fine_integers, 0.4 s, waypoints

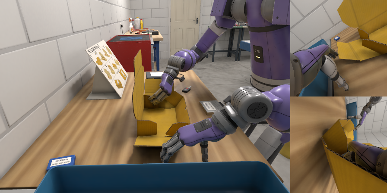R 472 -89 836, 71 -8 -70, 10 100 -2, 0, tips 14 40 123, 20 52 126, 5 51 125, -12 49 121. L 477 301 841, 16 -10 -98, -97 16 -18, 96, tips 15 12 123, 21 -106 124, 4 -106 125, -13 -107 122. Base. Camera 650 695 1210, -16 -90 -39, -98 19 -4
47195,-8947,83620,1058,23501,-704,0,1439,4029,12328,2044,5209,12570,507,5060,12467,-1216,4889,12067,47651,30059,84052,-19739,23481,-2790,9600,1460,1186,12309,2148,-10582,12383,426,-10615,12535,-1291,-10653,12187,0,0,0

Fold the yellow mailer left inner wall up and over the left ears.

47181,-9087,82649,1041,23753,-784,0,2138,8086,9746,1849,2470,11058,500,4057,11964,-1165,4548,11936,47866,30087,84075,-19750,23550,-2624,9600,1465,1186,12326,2144,-10586,12381,448,-10618,12531,-1286,-10650,12191,32,-8,-3
